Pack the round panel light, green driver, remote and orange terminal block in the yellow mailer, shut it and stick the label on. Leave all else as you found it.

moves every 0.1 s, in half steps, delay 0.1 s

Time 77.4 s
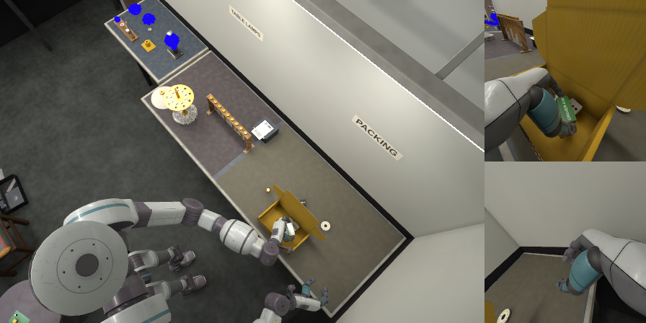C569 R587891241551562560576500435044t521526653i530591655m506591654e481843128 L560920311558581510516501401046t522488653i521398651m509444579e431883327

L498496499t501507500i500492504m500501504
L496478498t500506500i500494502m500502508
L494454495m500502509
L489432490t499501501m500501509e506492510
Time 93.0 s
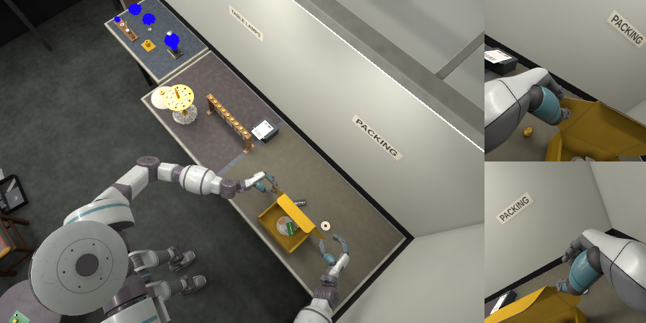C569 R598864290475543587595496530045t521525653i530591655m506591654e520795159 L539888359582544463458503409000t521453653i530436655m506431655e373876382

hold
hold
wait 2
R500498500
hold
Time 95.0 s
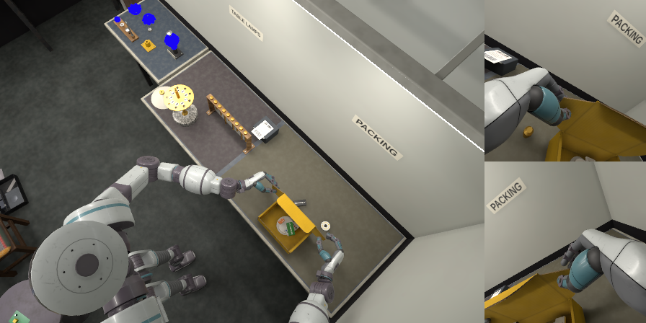C569 R596880294474544586595497530022t522535653i530577655m506578655e521805164 L539888359582544463458503409000t521454653i530436655m506432654e373876382

R496536507t500504500i500495500m500495500
R496534509t499504500i500495500m500495500
R497522505t499504500i500494500m500495500
R499508502t500504500i500494500m500495500
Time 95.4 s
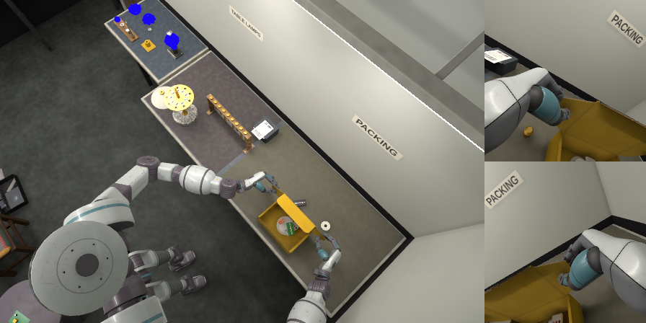C569 R596886296474544586595497530013t521539653i530572655m506572655e521810166 L539888359582544463458503409000t521454653i530436655m506432654e373876382

Rt500505500i500494500m500495500
Rt500505500i500495500m500495500
Rt500505500m500495500
R500500500500502500500t500502499i500498499m500499499 L499500497500498500500
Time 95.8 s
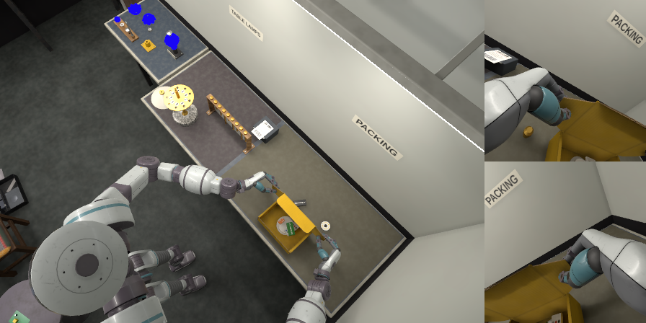C569 R596887295475544586595497530003t521543653i530566655m506568655e521810166 L539888359582544463458503409000t521454653i530436655m506432654e373876382

R492502498500508500500t501506498i500496498m500498498 L495502496500492500500
R486502493500514500500t501510496i500494497m500496497 L491500491500486500500
R482500491500516500500t501511497 L490500488500484500500e502522474
R487500491502514501500i500494498m501494498 L492500489500486500500e502520477
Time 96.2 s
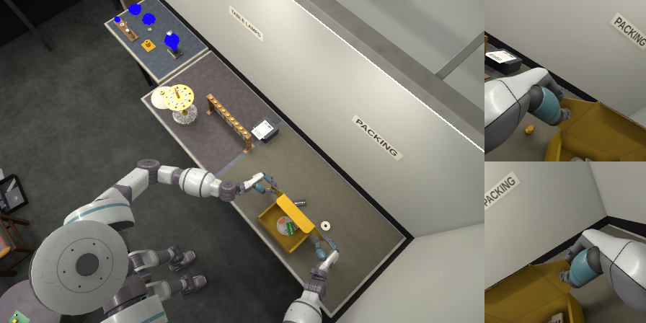C569 R594887295480544588597497523001t522545653i530563654m505568655e518815162 L538888358584544468464503407000t521454653i530436655m506431654e372879379

R487500498502510501500 L493500492500488500500
R487500498500510500500 L495502493500488500500
R485500499500510500500m500494497 L495500493500486500500
R483502498502512501500 L495500487500486500500
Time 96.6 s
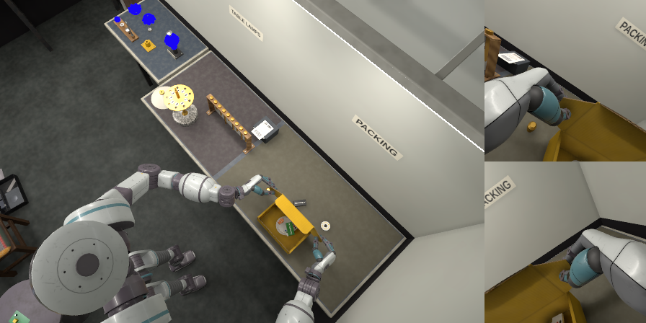C569 R592887294487545589599497515000t521545653i530563654m506568655e511828155 L536888357587544476472503404000t520454653i530436655m506431655e373883375

R486500497502512501500e441598489 L496500485502486501500
R486502497502512501500e442590496 L498500486500488500500t502489497i500508497
R483500498503514499500e445582500 L497500483500486500500
R477502502501520498500e434596508 L496500476500480500500
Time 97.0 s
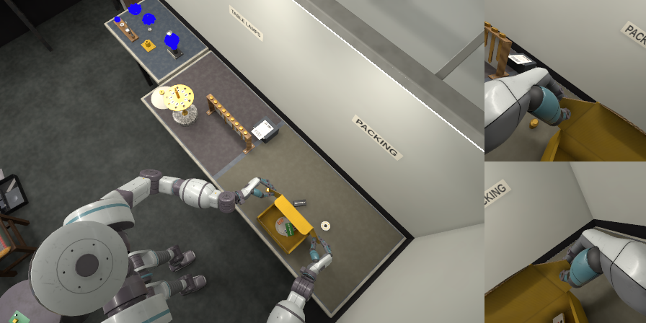C569 R589887293495544590600497507000t521546653i530563654m506568655e500845152 L535888355588544484481503402000t520453652i530436655m506431655e374887368

R469504505500526500500e421612520 L497504470500476500500
R466502506502528501500e415614532 L501500465501472498500
R466502510502528501500t502508498i499492497e416608544 L504500464500472500500
R467502513503528499500e421598553 L507502463500472500500
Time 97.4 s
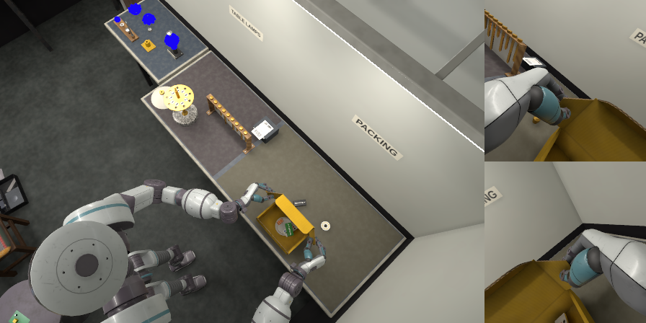C569 R584887292513545589599497487000t521546652i530565655m506566654e481870156 L534888350590544503502503400000t521452652i531434656m506432654e380895353

R468504516503528499500 L510502465500474500500
R467504517501526498500 L513502464501474498500
R468506520501524498500m500498499 L512504466503476499500e548512439
R470508521503522499500 L512506466503478499500e544508446
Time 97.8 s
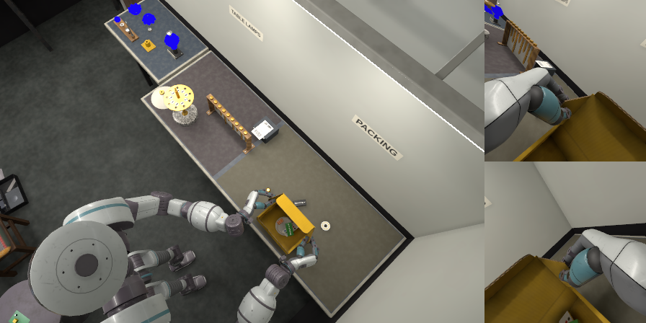C569 R578887294530544585595496468000t522546653i530565655m506564653e467886167 L535888344588543520520503402000t522453653i531433656m506434654e389899339

R470510521504520497500 L511508468502482496500t500491497i498512495e537506451
R472514517504514495500 L509512469503486495500
R474520512507508495500m500500501 L504516473505492494500
R477524506508502493500m500499500 L499522475507498495500
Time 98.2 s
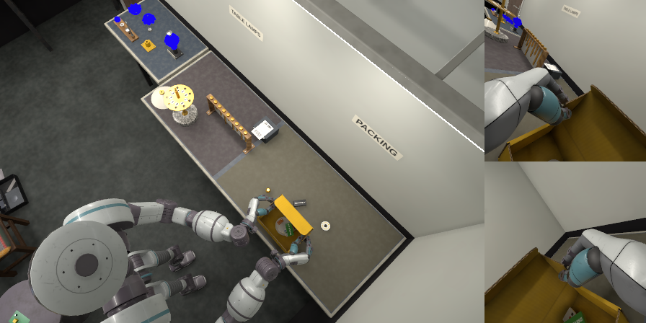C569 R574888295540541582591495458000t523545653i530566655m506564653e457893175 L536889339587539530532504405000t522453653i530431656m506434653e394900331

R479528503509498491500 L496526476508504493500
R481530502508496488500 L494530479508506493500
R482532500508496488500 L495532482511506492500
R485532499508494488500e454516508 L496532485512506493500
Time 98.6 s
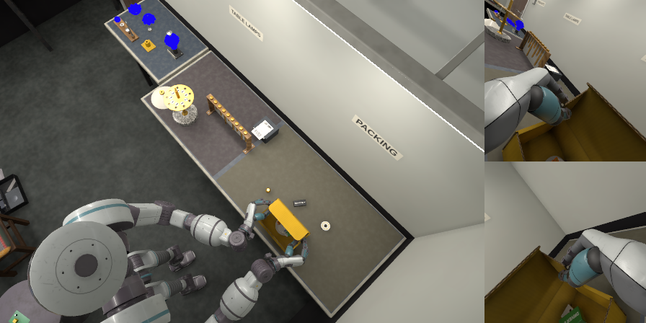C569 R570892293544532584590491457000t523545653i530568656m506564654e446898177 L533893336589532533532508406001t522453653i530429656m506434654e391901329

R487534500506494487500e456514512 L495534488512508495500
R492534498504494487500 L494534490512508497500
R492534498503494486500t499508497 L495534493512506497500
R495534497503494486500 L495534496512506499500t499492498e486498520
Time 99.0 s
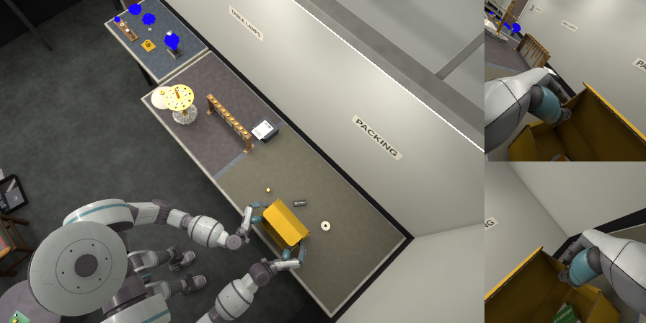C569 R568897290544524586590484458000t523545653i530568656m506564654e435902180 L530898334591524534531516406001t522453653i530429656m506434654e386902331

R496530498502496487500 L495530496511506501500
R497520501 L499520497508506502500
hold
R501504507500496500500
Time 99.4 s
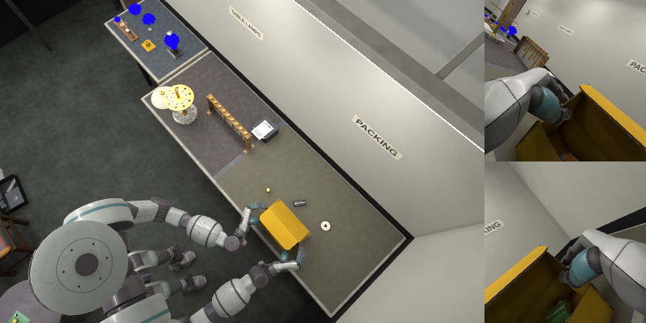C569 R567901289545520587589478459001t523544653i530567655m506563653e426905187 L528902333592520533529522407001t522454653i529430656m506434653e384902333

L505506498499502502500
hold
Lt499494498i500511496
L504506497t500498500i500503499
L500506496t500501500i500499500
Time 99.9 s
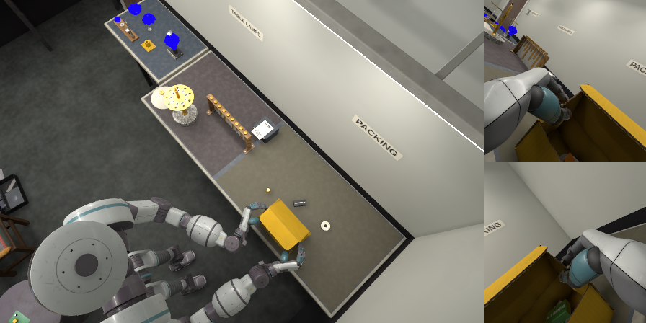C569 R567901289545520587589478459001t523544653i530567655m506563653e426905187 L528902333592520534529522407001t522454653i530430656m506434653e384902333

L491502491m500499500
Rt498510497 L480498486t500501500m500498500
L468492480t500501500i500500499
L459486475t500504500i500497499m500496500
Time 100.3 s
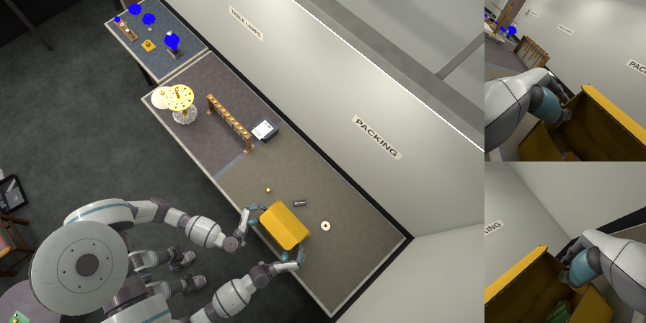C569 R568901288545520587589478460001t523544653i530567655m506563653e427905187 L526902331592521533528522407004t522455653i530428657m506433653e382902333

L452478479503502504500t499508499i500492499m500492500e464502509
L452472488505506509500t499511499i500490499m500489501e460498523
L457462506507510517500t500512499i500490499m500487501e458490544
L462454524510514525500t500511500i500491500m500487501
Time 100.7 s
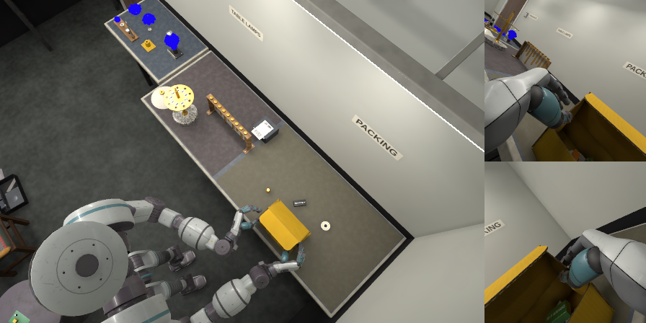C569 R568901288545520587589478460001t523544653i530567655m506563653e427905187 L517897327592523531526524406019t521463653i530422655m506426653e374903335

L467448535512516530500t500509500i500491500m500489500
L472450535512518530500t500504500i500494500m500493500
L479450530512518530500i500497500e482470574
L488450525512518530500e497468570
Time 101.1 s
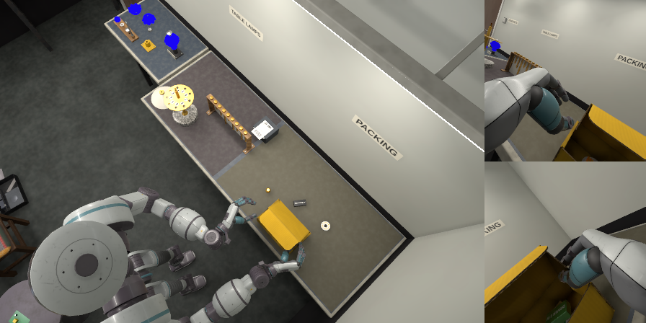C569 R568901288545520587589478460001t523544653i530567655m506563653e427905187 L509888333589540523509535407043t521474653i530411655m506412654e366898348

L501450516512518530500e516470559
L515452505512518530500t500500501e534474545
L530454493512518530500e557476534
L543456485512518530500e574476525
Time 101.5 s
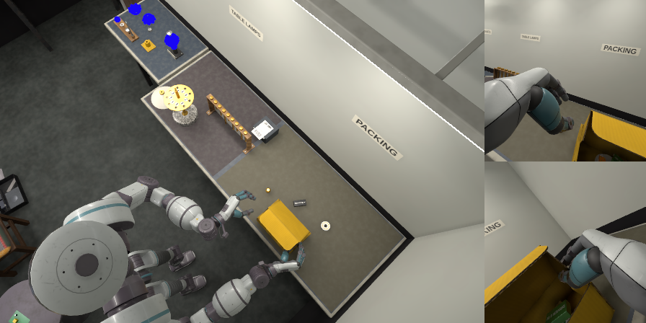C569 R567901288545520587589478460001t523544653i530567655m506563653e427905187 L508878336580557516488543410043t521474653i530410655m506411654e368892361

Rt497509498 L550456480512518530500e587476518
L553458479513518533500e594474513
L554462475513518533500e597470507
L559466471512518530500e599468502
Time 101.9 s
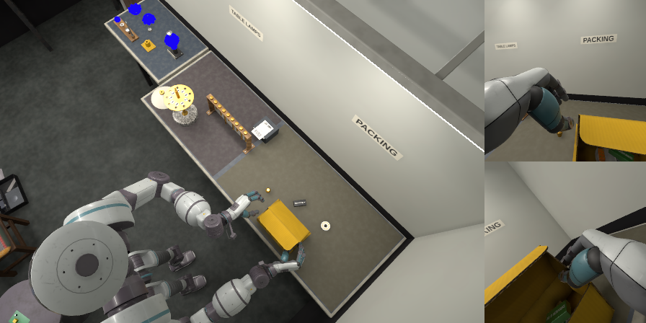C569 R567901288545520587589478460001t522544653i530567655m506563653e427905187 L518870332567573513466545417043t521474654i530410655m506411654e386887365

L564478465512518530500e599466493
L567490459510516529500e599468484
L568498456511516528500e594468477
L568510453509516527500e585470472
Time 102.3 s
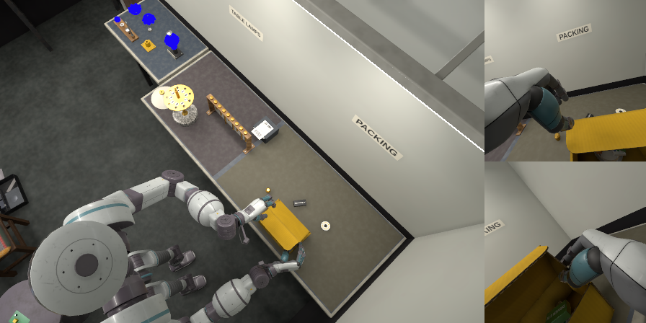C569 R567901288545520587589478459001t522544653i530567655m506563653e427905187 L532865323548587513444542428043t521474654i530410655m506411654e412878362

L566514452508514524500e579472470
L559516457507512521500e569474469
L539524466503508517500
L523526476500504509500
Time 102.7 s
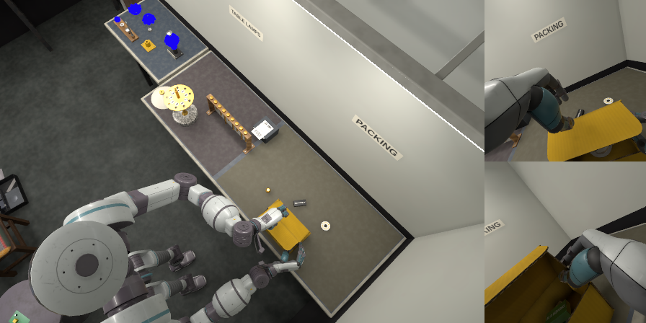C569 R567901288545520587589478459001t522544653i530567655m506563653e427905187 L543868315535593514432535436043t521474654i530410655m506411654e424874357

L510532485497502505500
L504530491496502503500
L505528498496500503500
L507530504496500503500
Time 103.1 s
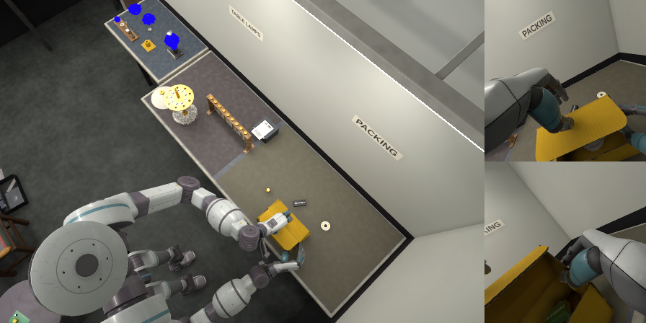C569 R568901288545520587589478460001t522544653i530567655m506563653e427905187 L546874311530595513429531437043t521474654i530410655m506411654e427875353

L508532506496500505500
L509532509495500506500e496502503
L513532511492500507500t501500500e501498503
L515530514491500509500
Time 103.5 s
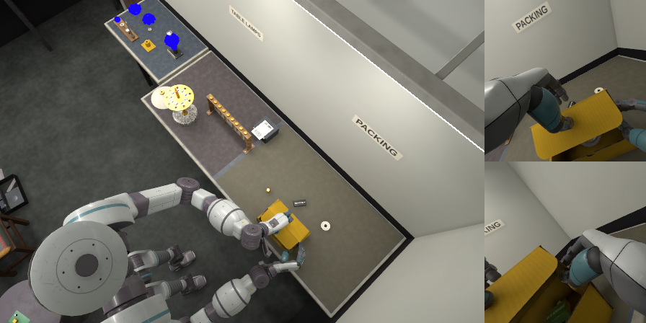C569 R567901288545520587589478460001t521544653i530567656m506563653e427905187 L547880311526596510428526436043t521474654i530410655m506411654e426876353

L517530515490500511500
L517526515490500511500t501499499
L511518510492500507500
Lt501496499
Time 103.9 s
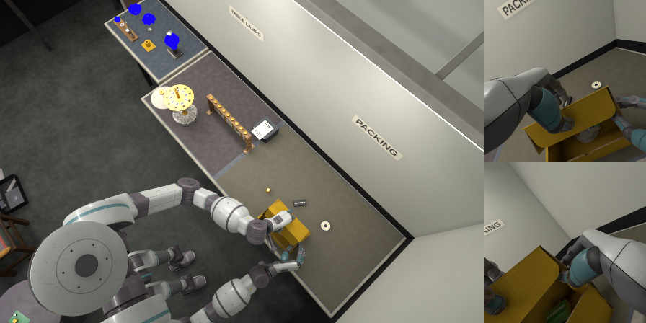C569 R567901289545520587589478460001t521544653i530568656m506563653e427905187 L550885313519598503426516435046t521477653i530410655m506411654e427875352

L502504505t501495500
hold
Rt499506498i500491497 Lt501494500
R498502504t500502499i500497499 L501504503
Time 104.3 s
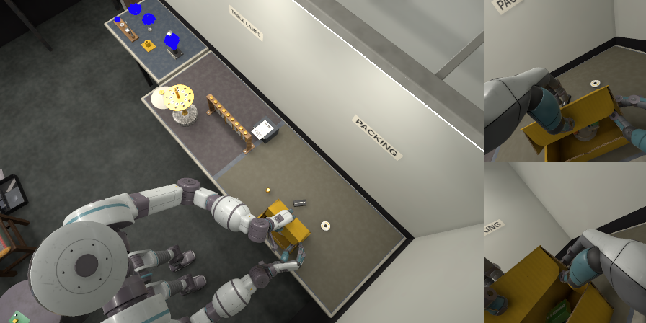C569 R567901289545520587589478460001t521544653i530568656m506563653e427905187 L550886314517599501426513434046t521477653i530410655m506411654e427875352

R495502502t500499500i500501500 L499504502t501493500
R488500497m500501500 L499504502
R484498488t500499500i500500499m500502500 L499504502
R472498471t500499500i500500499m500502500 L498502499
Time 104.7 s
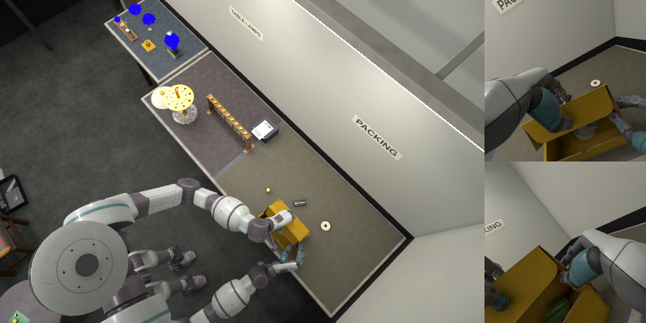C569 R566901288544520587589478460004t521543653i530570656m506563653e426905186 L550886314517599501426514434042t522473653i530410655m506411654e427875352

R463496457t500496500i500502499m500504500 L498502499
R458494450t500493500i500508500m500510501 L496502498
R462490446t500491500i500511500m500514501e464486442
R476486435t500494500m500512501e478480431 L497502501t500498499
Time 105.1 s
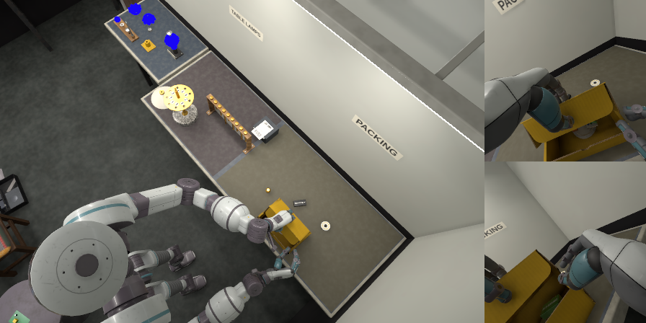C569 R557900277544521587589478461018t521536653i530576655m506573654e417903174 L549886313517598501426514434041t522471653i530410655m506409655e427876352

R493478423500500500500t500498500 L496504498504500497500t500499499
R508474415t500501500 L492512494508500493500
R519470416t500502500 L486520489513500486500t499500500m500502500
R520472427 L485526486515500483500
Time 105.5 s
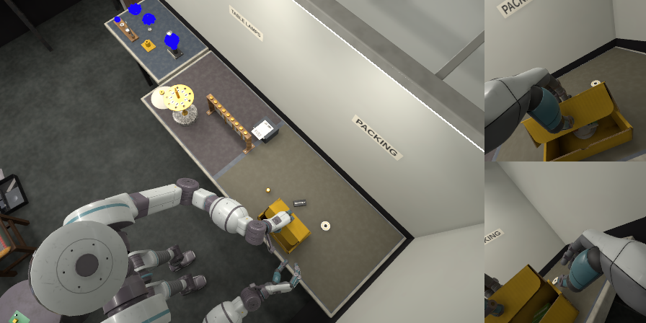C569 R557895262544521587589478461026t521534653i530581655m506580654e417898162 L548887312521598504426519435042t522472653i530410655m506409655e425876352

R516480445 L485528486516500481500
R510488471 L484528488516498481500t499500500m500502500e473516505
L484530488518500482500
L486530489518500482500m500503500
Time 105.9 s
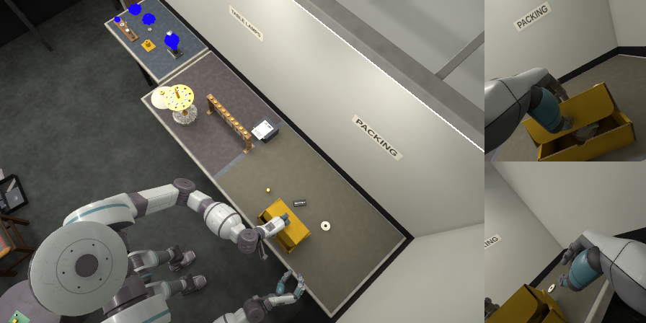C569 R560892252543521588589478461025t521535653i530581655m506580654e419893151 L545892310535592517431538439043t522473653i530410655m506409655e418881353

L487530489517500479500t499500500m500503499
L489532490517500479500
L489534490516500481500
L491530491515500483500
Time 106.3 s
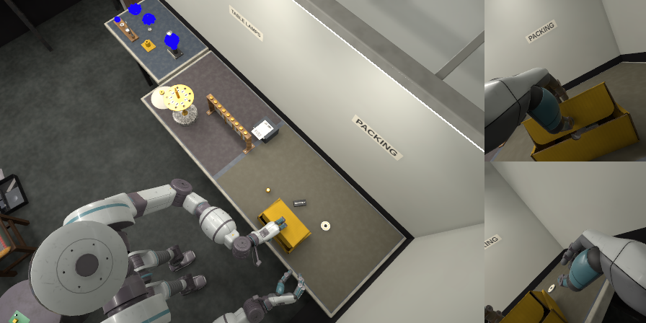C569 R560892253544521588589478461025t521535653i530581655m506580654e419893151 L543898308547584528437554444044t521474653i530410655m506410655e413884352

L492526494514500485500e487506500
L495516496t499499501
hold
L500504500
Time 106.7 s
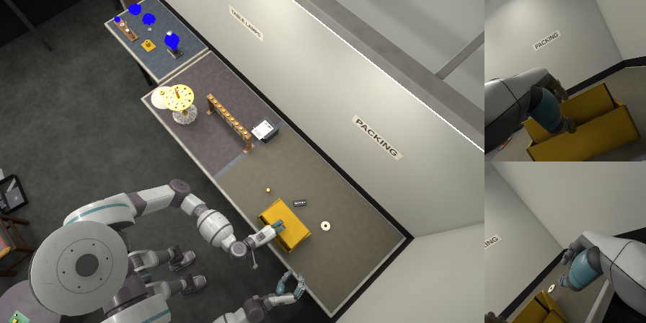C569 R560891253544521588589478461025t521535653i530581655m506580654e419893151 L542900307553578533441562448044t521475654i530410655m506411654e411885352

Lt500498500m501502500
hold
Lt500497500i500501500m501503500
L502500501496500505500t500501499i500498500m500499499
L500498500489500514500t500505499i500494500m500495499
L498496499481500522500t500509499i500490500m500490499
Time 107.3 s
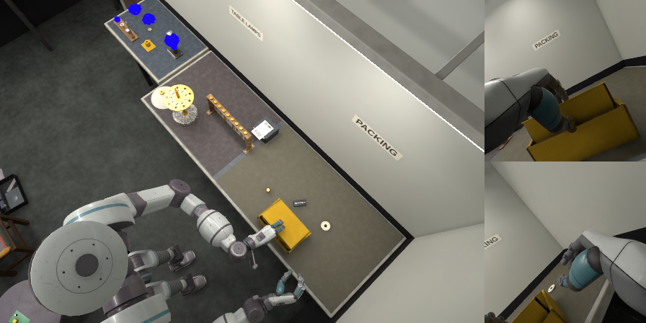C569 R560892253544521588589478461025t521535653i530581655m506580654e419893151 L542901307552579532440560447044t521475654i530410655m506410655e411885352

L498494499477500524500t500513499i500489500m500486500
L495496496481500522500t500513500i500489500m500486500e512494497
L494498495489500514500t500510500i500490500
L492504494493500510500
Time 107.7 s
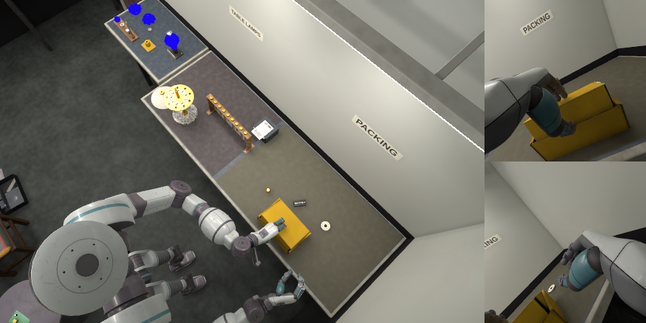C569 R560892253544521588589478461025t521535653i530581655m506580654e419893151 L540900306538590520432542440070t521487653i530398655m506396654e413885351

L493508492495500506500
L493510492496500505500m500500501
L491514491
L491520491m499503501
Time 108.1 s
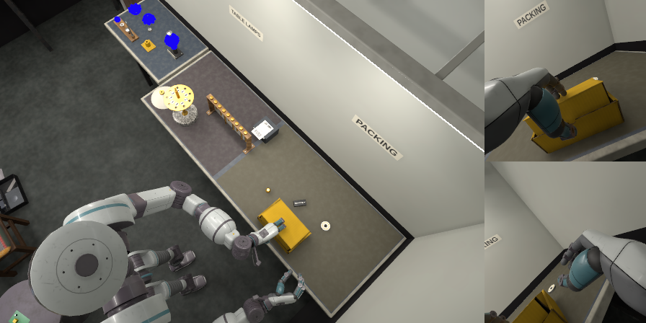C569 R560892253544521588589478461025t521535653i530581655m506580654e419893151 L538902304533593516430535438082t521493653i530391655m506389654e413885350

L491520491m499505500
L493522492
L494522495m500507500
L495524496500500500500
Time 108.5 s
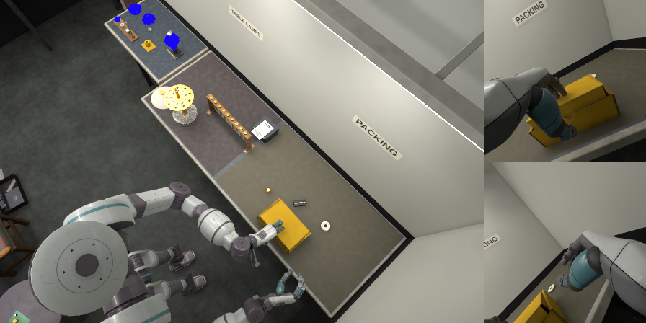C569 R560892253544521588589478461025t521535653i530581655m506580654e419893151 L537905303533593516430535438083t521493653i530391655m505388655e411886349

L497526496501500498500m500507499
L497528496502500496500e493504501
L496526498
L498520499501500498500
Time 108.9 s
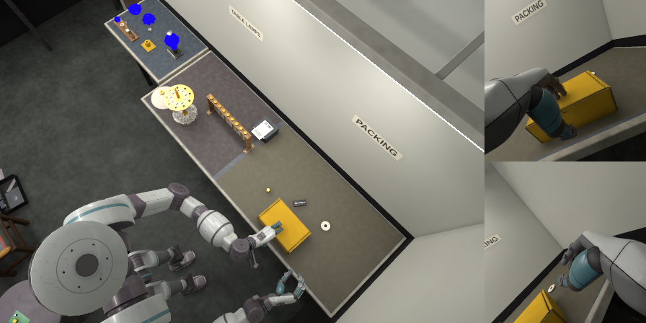C569 R560892253544521588589478461025t521535653i530581655m506580654e419893151 L536911302535592517430537439081t521493653i530391655m505393654e409888348

hold
L500510500
Lm501504501
Ri500499500 Lt501499500i500499500
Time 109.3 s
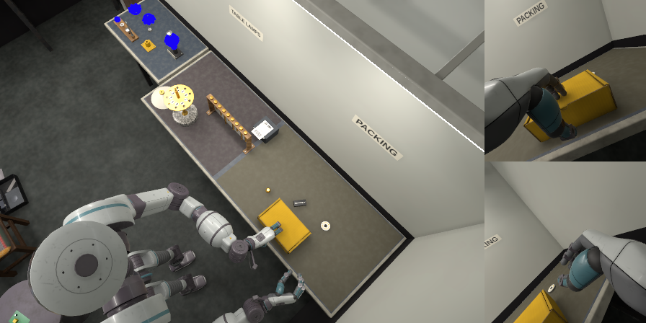C569 R560892253544521588589478461025t521535653i530581655m506580654e419893151 L536911302536592518431539439081t521493653i530391655m506391654e409888348

Rt500497500i500502500m500503501 L497498496t501495500i500503500m500505501
L491480491t500492500i500506500m500508501
Rm500503500 L485456486t500490500i500510500m500511500
L481434484t500489500i500511500m500510500e513492502
